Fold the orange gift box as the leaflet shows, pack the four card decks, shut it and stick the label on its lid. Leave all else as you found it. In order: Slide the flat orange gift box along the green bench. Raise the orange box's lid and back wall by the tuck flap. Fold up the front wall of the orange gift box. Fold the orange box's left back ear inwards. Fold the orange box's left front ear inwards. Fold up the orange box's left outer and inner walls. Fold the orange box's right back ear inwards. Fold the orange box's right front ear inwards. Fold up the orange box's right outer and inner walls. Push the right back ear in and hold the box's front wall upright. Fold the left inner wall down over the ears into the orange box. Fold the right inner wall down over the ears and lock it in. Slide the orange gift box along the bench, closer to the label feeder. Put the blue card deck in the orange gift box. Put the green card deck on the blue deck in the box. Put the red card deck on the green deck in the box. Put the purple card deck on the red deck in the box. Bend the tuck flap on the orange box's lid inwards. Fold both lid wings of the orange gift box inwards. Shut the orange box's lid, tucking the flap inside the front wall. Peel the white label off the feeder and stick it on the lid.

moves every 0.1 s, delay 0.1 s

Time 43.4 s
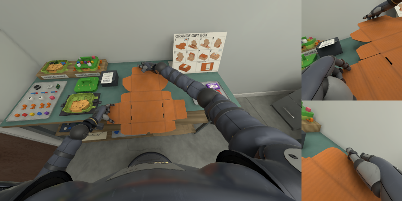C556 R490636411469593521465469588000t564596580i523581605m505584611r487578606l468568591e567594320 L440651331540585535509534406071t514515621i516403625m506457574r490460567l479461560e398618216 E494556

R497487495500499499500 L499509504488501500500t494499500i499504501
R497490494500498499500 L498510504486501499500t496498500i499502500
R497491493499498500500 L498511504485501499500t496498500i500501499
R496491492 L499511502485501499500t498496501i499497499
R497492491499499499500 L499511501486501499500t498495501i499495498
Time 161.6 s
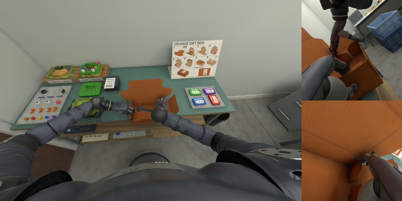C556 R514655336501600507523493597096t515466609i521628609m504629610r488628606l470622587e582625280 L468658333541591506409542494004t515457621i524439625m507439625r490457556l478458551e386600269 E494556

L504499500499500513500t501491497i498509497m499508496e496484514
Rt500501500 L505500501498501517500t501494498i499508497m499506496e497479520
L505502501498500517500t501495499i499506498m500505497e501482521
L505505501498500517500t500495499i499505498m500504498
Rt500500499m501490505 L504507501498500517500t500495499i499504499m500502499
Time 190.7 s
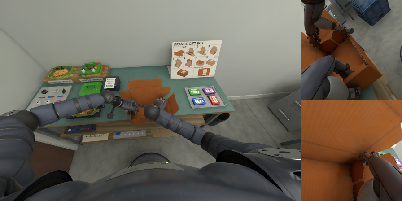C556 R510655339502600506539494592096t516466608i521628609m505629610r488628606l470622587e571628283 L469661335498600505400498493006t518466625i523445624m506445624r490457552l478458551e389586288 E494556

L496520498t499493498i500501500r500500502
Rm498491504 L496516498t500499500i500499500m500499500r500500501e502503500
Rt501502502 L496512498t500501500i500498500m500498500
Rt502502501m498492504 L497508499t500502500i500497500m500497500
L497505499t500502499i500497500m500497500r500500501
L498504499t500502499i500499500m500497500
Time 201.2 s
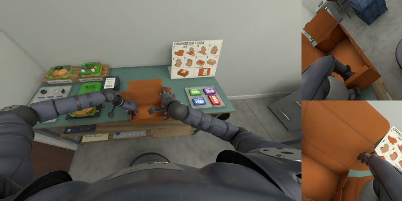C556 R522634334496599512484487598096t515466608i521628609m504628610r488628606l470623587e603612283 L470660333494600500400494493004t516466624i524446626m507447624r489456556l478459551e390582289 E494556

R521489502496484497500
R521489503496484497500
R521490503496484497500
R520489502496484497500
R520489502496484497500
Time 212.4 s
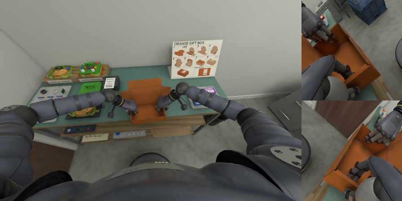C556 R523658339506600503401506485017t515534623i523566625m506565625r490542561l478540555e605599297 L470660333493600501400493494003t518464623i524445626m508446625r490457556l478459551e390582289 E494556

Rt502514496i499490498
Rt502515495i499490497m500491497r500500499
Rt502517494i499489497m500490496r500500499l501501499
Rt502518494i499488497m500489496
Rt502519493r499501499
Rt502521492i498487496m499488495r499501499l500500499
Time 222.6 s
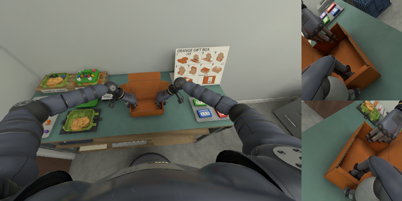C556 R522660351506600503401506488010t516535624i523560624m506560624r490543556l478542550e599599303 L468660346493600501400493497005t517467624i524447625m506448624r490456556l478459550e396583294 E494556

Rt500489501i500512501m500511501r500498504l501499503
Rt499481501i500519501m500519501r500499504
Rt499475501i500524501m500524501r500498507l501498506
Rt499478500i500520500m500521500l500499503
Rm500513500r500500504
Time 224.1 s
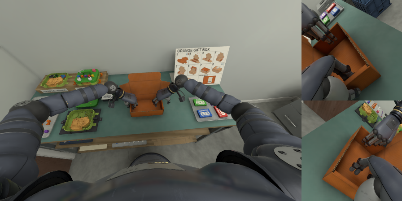C556 R522650350506600503401506490075t515502625i524592626m506592625r490540569l479539560e602596302 L468660346493600501400493497005t517467624i524447625m506448624r490456556l478459550e396583294 E494556

R516473498500512501500
R520487501500516501500r500500498
R523496502500517501500
R523497503500517501500
R523498502500518501500
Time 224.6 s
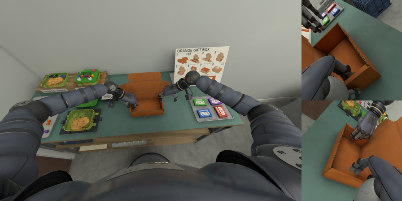C556 R533642350505600502402505518075t515502625i524592626m506592625r490540567l479539560e614591295 L468660346493600501400493497005t517467624i524447625m506448624r490456556l478459550e396583294 E494556

R524498502500518501500
R525499501500517500500
R525500500500517500500
R526501499500518501500
R528502497501518501500
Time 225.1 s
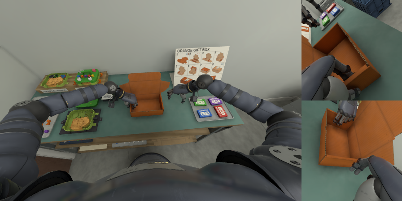C556 R547642351504600500414503551075t515502625i524592626m506592625r490540567l479539560e624586285 L468660346493600501400493497005t517467624i524447625m506448624r490456556l478459550e396583294 E494556

R530503495501517501500
R531505494500517500500
R533506493500518500500
R534507491500518501500
R535508490500517501500
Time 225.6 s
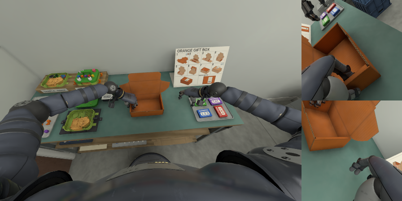C556 R563644348503600500433502575075t515502625i524592626m506592625r490540567l479539560e631580275 L468660346493600501400493497005t517467624i524447625m506448624r490456556l478459550e396583294 E494556

R535508489501517501500
R536509489501518500500
R536509490500518500500
R535508490500518501500
R535508490500518501500
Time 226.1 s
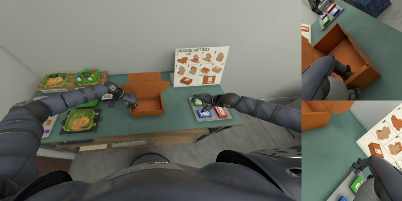C556 R585649342501600500465500594075t515502625i524592626m506592625r490540567l479539560e638564263 L468660346493600501400493497005t517467624i524447625m506449624r490456556l478459550e396583294 E494556

R533508490500517501500
R530507491500515501500
R519505494500510500500
R507502498
hold
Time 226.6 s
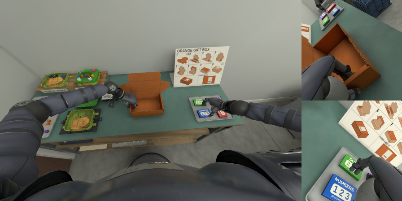C556 R597652338500600500486500599075t515502625i524592626m506592625r490540567l479539560e639557261 L468660346493600501400493497005t517467624i524447625m506449624r490456556l478459550e396583295 E494556

hold
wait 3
Rt500497500i500503500m500502500r500499502
Rt500492500i499507500m499506500r500498517l502497509
Rt500489499i498509500m498511500r497519546l500506533
Rt501489498i498510499m498512500r495549552l496535547
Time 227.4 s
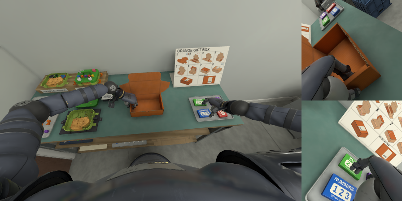C556 R597652338500600500486500599090t515494624i523599626m505598625r490539589l480536573e639557261 L468660346493600501400493497005t517467624i524447625m506448624r490456556l478459550e396583295 E494556

Rr497562534l490563532
Ri499503499r500548509l492555509
Rt500499500r502521499l498530495
Rr501510498l501510496
Rl501504498
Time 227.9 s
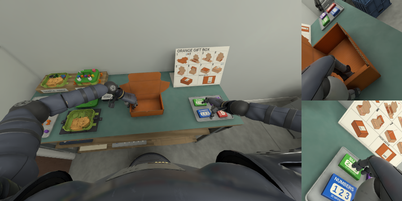C556 R597652338500600500486500599096t515488623i521605624m504606625r488604622l472601604e639557261 L468660346493600501400493497005t517467624i524447625m506448624r490456556l478459550e396583295 E494556

Rr500503499l500503498
R500501500t500511501i500494501m500493500r500494500l500495502
R500504500t500516501i500488501m500488500r500488500l500490505
R501507500t500514501i500487501m500488500r500488500l500495503
R501508500t500505500i500494500m500495500r500490500l500496502
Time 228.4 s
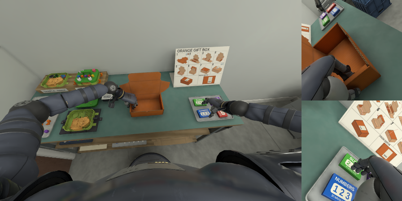C556 R597654338500600500486500599077t515502624i521594626m504595625r488596622l472593608e639558261 L468660346493600501400493497005t517467624i524447625m506448624r490456556l478459550e396583295 E494556

R501508500t500502500i500496500m500495500r500495500
R501508500t500504500i500501500m500499500r500497500
R501508501t500509500i500498500m500498500
R501508501t500501500i500501500r500499500
R500508500500499500500t500497500i500497500m500497500
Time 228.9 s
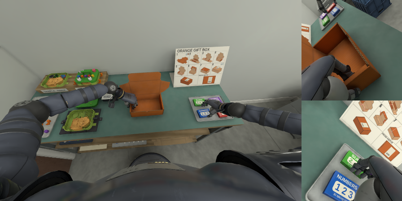C556 R598658338500600500486500599067t515509624i521591626m504591625r488590622l473591609e639562262 L468660346493600501400493497005t517467624i524447625m506449624r490456556l478459550e396583295 E494556

R500508500i500498500
R500508500
R500509500
R500509500
R500508499
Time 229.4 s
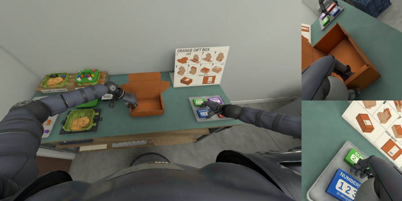C556 R598663339500600500485500599070t515504624i521589626m504589625r488590622l473591609e638566262 L468660346493600501400493497005t517467624i524447625m506448624r490456556l478459550e396583295 E494556

R500506499
R500503500
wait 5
R500499500
hold
hold
Rt500502500i500499500m500498500r500498500l500497501
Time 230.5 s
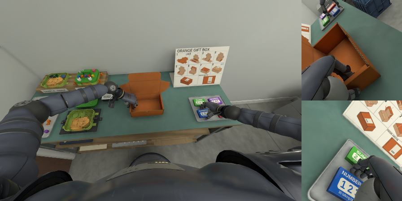C556 R598665338500600500485500599070t515504624i521589626m504589625r488590622l473591609e638568262 L468660346493600501400493497005t517467624i524447625m506448624r490456556l478459550e396583295 E494556

Rt500511500i500490500m500489500r500489500l500494501
Rt500511500i500489500r500489500
Rt500503500i500499500m499500500r500495500l500496500
Rt500508500i500500499m500501500l500497499
Rt500516498i500496499m500499499r500499500
R500499500t500517498i500493500m500496499l500499500
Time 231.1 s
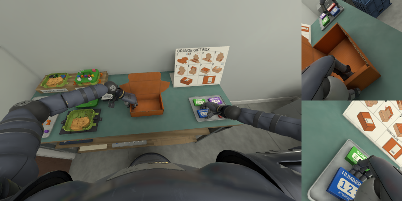C556 R598665338500600500485500599057t516511625i521583625m504584626r487583622l473583609e638568262 L468660346493600501400493497005t517467624i524447625m506448624r490456556l478459550e396583295 E494556

R500490500t500517498i500490500m500493499r500497499l500498500
R499479500i500489499m500492499l500496500
R489472502i500489499
R477470506500501500500
R464475510t500518497i500491499m500494499r500497500
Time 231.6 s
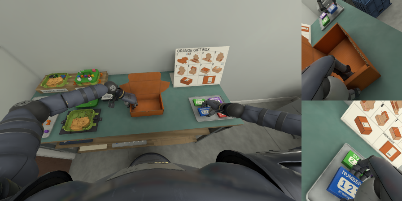C556 R595655339500600500486500599055t516512625i521582625m504582625r487582621l473579609e639562262 L468660346493600501400493497005t517467624i524447625m506448624r490456556l478459550e396583295 E494556

R455484512e493529512
R450488513500501500500e489537517
R449488514
R449488514500501500500
R450487513
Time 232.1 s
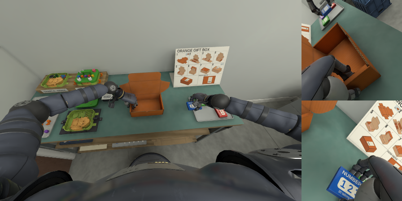C556 R569647346500600500488500599055t516512624i521582625m504582625r487582621l473578609e631583272 L468660346493600501400493497005t517467624i524447625m506448624r490456556l478459550e396583294 E494556

R449488512500501500500
R449490510
R448492508
R447494505e460527530
R447496501501501500500e458523529
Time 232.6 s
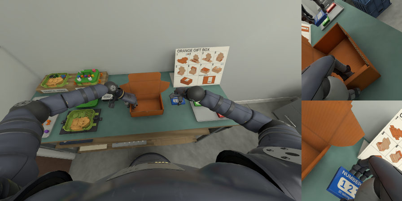C556 R541641351500600500489500599055t516512624i521582625m504582625r487582621l473578609e611601288 L468660346493600501400493497005t517467624i524447625m506449624r490456556l478459550e396583294 E494556

R447497499e456521525
R447498498e454518522
R447499497e453515520
R447501497e452513517
R448504497e453510514
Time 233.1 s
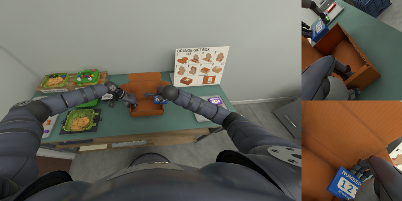C556 R511640351500600500490500599055t516512624i521582625m504582625r487582621l473578609e585611300 L468660346493600501400493497005t517467624i524447625m506448624r490456556l478459550e396583294 E494556

R460519498500501501500t499518498r501497500e465510504
R476536499e480511495
R490541500500500500500
R498538501
R501529501
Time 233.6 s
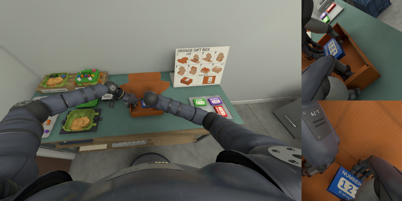C556 R495655350501600500490500600055t515512624i521582625m504582625r488582622l473578609e574616299 L468660346493600501400493497005t517467624i524447625m506449624r490456556l478459550e396583295 E494556

R501520500
R500513500
R500510499
R501505499
hold
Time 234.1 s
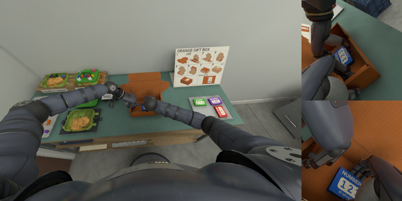C556 R496665350500600500490500600055t515512624i521582625m504582625r488582622l473578609e574618296 L468660346493600501400493497005t517467624i524447625m506449624r490456556l478459550e396583294 E494556

R500500500
R500500500
Rt500515498i500492500m500495499
Rt500506500i500497500m500498500r500499500
Rt500499500i500501500m500501500r500501500l500501500
Rt500498500i500502500m500502500r500502500l500502500
Rt500497500i500503500m500503500r500503500l500504500
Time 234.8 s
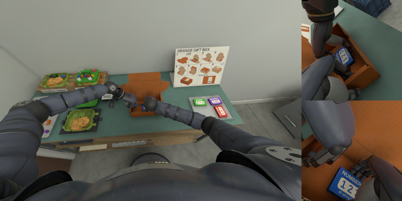C556 R496665350500600500490500600059t515510624i521584625m504584625r488583622l473579609e574618296 L468660346493600501400493497005t517467624i524447625m506449624r490456556l478459550e396583294 E494556

Rt500497500i500504500m500504500r500504500l500505500
Rt500491500i500508500m500508500r500508500l501511499
Rt500493500i500506500m500506500
hold
Rl500501500
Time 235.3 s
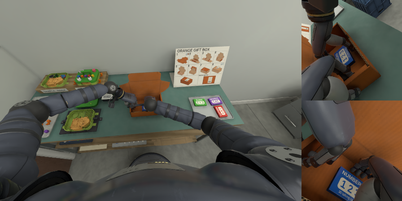C556 R496665351500600500490500600075t515502625i521592625m504591625r488592622l473592608e574618296 L468660346493600501400493497005t517467624i524447625m506449624r490456556l478459550e396583295 E494556

hold
R500499500l499501500
R500498500l499502499
R500488500
R500476499
R500464498l500501500e502491511
R502457498
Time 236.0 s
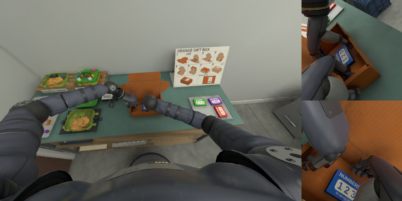C556 R496657350500600501490500600075t515501624i521592625m504591625r488592622l472594607e575616299 L468660346493600501400493497005t517467624i524447625m506449624r490456556l478459550e396583294 E494556

R512458499
R524464499
R536478500
R546492501499501500500e541489491
R550500502
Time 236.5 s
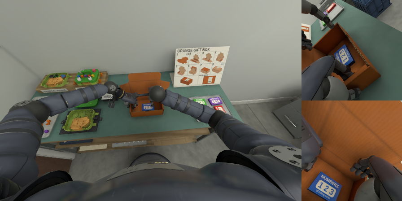C556 R508639350500600501491499600075t515501624i521592625m504592625r488592622l472594607e588610299 L468660346493600501400493497005t517467624i524447625m506449624r490456556l478459550e396583294 E494556

R550501502
R549501502
R549501502
R550502502
R550504503500501500500e538475478
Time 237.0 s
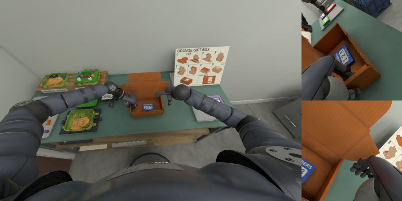C556 R536640351500600500491500600075t515501624i521592625m504592625r488592622l472594607e612602288 L468660346493600501400493497005t517467624i524447625m506448624r490456556l478459550e396583294 E494556

R549506505e534473479
R548507507
R548509508
R548510509500501500500
R547511509
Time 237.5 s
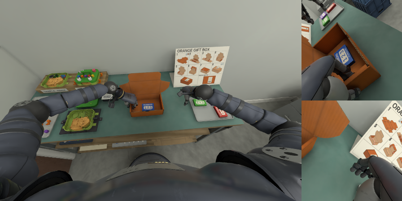C556 R563644355500600500492500600075t515501624i521592625m504592625r488592622l472594607e627588276 L468660346493600501400493497005t517467624i524447625m506448624r490456556l478459550e396583294 E494556

R547511509
R546512509
R545511509501501500500
R539509508
R531507506
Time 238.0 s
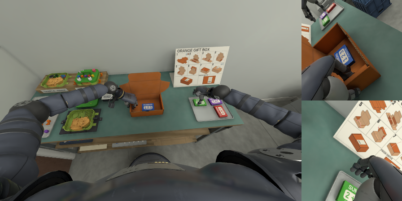C556 R586650360500600500493500600075t515501624i521592625m504592625r488592622l472594607e632580271 L468660346493600501400493497005t517467624i524447625m506449624r490456556l478459550e396583294 E494556

R519505503
Li498507497m499508495
hold
R499499500
hold
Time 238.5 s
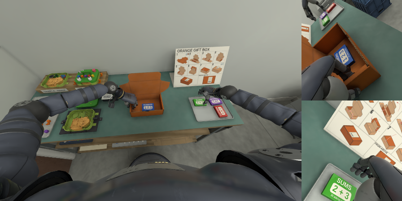C556 R595652361500600500494500600075t515501624i521592625m504592625r488592622l472594607e634577270 L468660346493600501400493497004t516467624i524447625m505449624r490456556l478459550e396583295 E494556

hold
R500511501499501499500t500501500i500499500r500498500l500497501
R501522502t500506500i500496500m500498500
R502526502t500503500i500498500
R502523501t500505500i500497500m500498500
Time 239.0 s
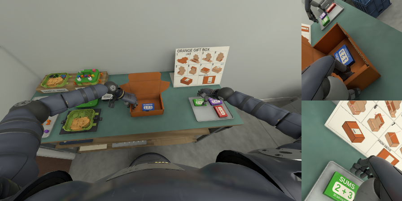C556 R595658362501600499494501600071t515504624i521589625m504591625r488590622l472591608e632581271 L468660346493600501400493497004t516467624i524447625m505449623r490456556l478459550e396583295 E494556

R500517500t500499500i500501500
R499512499i500501500
R500506499i500501500
hold
hold
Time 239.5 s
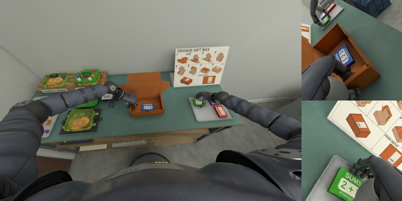C556 R596665362501600500494501600070t515504625i521589625m504589625r488590622l472591609e630586271 L468660346493600501400493497004t516467624i524447625m505449623r490456556l478459550e396583295 E494556

Rt500508500i500491500m500492500r500492500l500493501
Rt500502500i500498500m500499500r500494500l500495501
Rt500508500i500496500m500498500r500494500l500495500
Rt500504500i500495500m500495500r500495500l500496500
Ri500495500m500495500r500495500l500496500
Rt499498500i500499500m500495500r500501500l500497500
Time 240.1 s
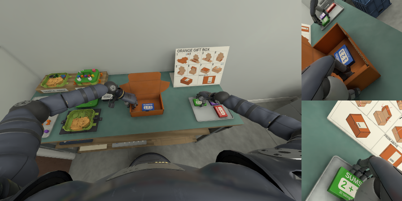C556 R596665362501600500494500600058t516510625i521583625m504583626r488582622l472583609e630586271 L468660346493600501400493497004t516467624i524447625m505449623r490456556l478459550e396583295 E494556

Rt500502500i500499500m500500499r500500499l500497500
Rt500510500i500496500m500499500r500499500
Rt501518498i500492499m500497499
Rt501518498i500491499m500496499r500498500
R500494500t500518498i500490499m500494499r500497500l500499500 Lt500483494m500507496
R500484500i500489499m500493499l500498500
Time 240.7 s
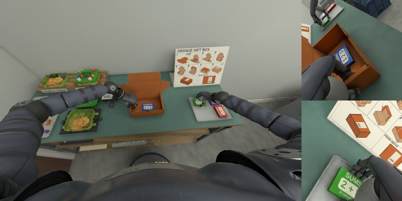C556 R596665362501600499494501600055t516512625i521582625m504582625r488582622l472579609e630585271 L468660346493600501400493497004t516467624i524447625m505449623r490456556l478459550e396583294 E494556

R495475499e506485501
R484470497
R471473495
R459481493
R452485492500499500500
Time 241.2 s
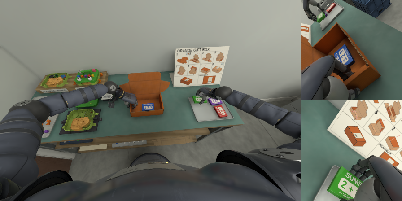C556 R586652360501600500495500600055t516512625i521582625m504582625r487582622l472577609e631582273 L468660346493600501400493497005t516467624i524447625m505448624r490456556l478459550e396583295 E494556

R450487492
R450488492500499500500
R451488491
R451489492500499500500
R450490492e475521522
